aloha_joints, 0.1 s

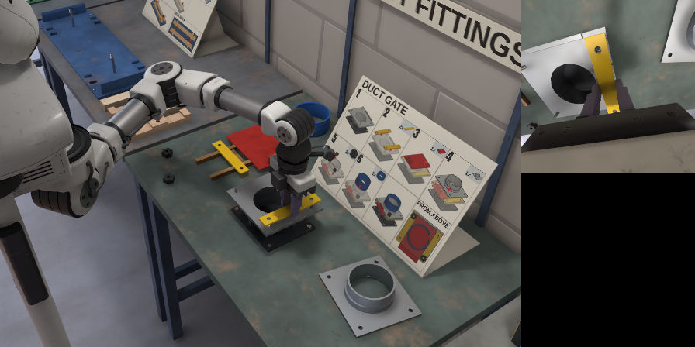R joints -36 95 83 110 83 95 105, 678 -152 105, 0 1 -100, 0 -100 -1, 27. Torso joints 631. Base. Camera 88 -928 1030, 42 64 -65, 84 -54 1
[-0.632, 1.653, 1.455, 1.929, 1.457, 1.656, 1.839, 0.24, 0.631, 0.000, 0.000, 0.000]

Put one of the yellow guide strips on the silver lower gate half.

[-0.633, 1.640, 1.474, 1.931, 1.476, 1.643, 1.840, 0.16, 0.631, 0.000, 0.000, 0.000]
